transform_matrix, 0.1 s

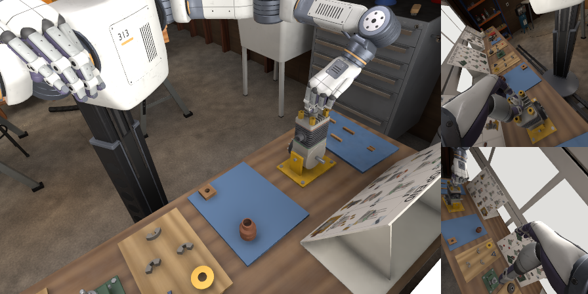R 291 -345 495, 0 0 -100, 100 0 0, 96, tips 15 -12 123, 21 106 124, 4 106 125, -13 107 122, -28 104 102. L 588 71 228, -17 11 -98, 57 82 0, 6, tips 18 -32 125, 16 -60 125, 7 -45 63, -10 -42 56, -22 -42 51. Base. Camera 659 -577 668, -37 65 -67, 91 41 -10
right matrix: 0.001 1.000 0.002 0.291 1.000 -0.001 -0.002 -0.345 -0.002 0.002 -1.000 0.495; gripper: 0.096; thumb: 0.015 -0.012 0.123; index: 0.021 0.106 0.124; middle: 0.004 0.106 0.125; ring: -0.013 0.107 0.122; little: -0.028 0.104 0.102
left matrix: -0.806 0.568 -0.170 0.588 0.556 0.823 0.114 0.071 0.205 -0.003 -0.979 0.228; gripper: 0.006; thumb: 0.018 -0.032 0.125; index: 0.016 -0.060 0.125; middle: 0.007 -0.045 0.063; ring: -0.010 -0.042 0.056; little: -0.022 -0.042 0.051
base: 0.000 0.000 0.000

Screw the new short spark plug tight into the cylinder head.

right matrix: 0.001 1.000 0.002 0.292 1.000 -0.001 -0.001 -0.344 -0.001 0.002 -1.000 0.495
left matrix: -0.779 0.602 -0.174 0.588 0.588 0.799 0.128 0.071 0.216 -0.003 -0.976 0.229; gripper: 0.000; thumb: 0.015 -0.046 0.120; index: 0.018 -0.046 0.121; ring: -0.011 -0.041 0.057
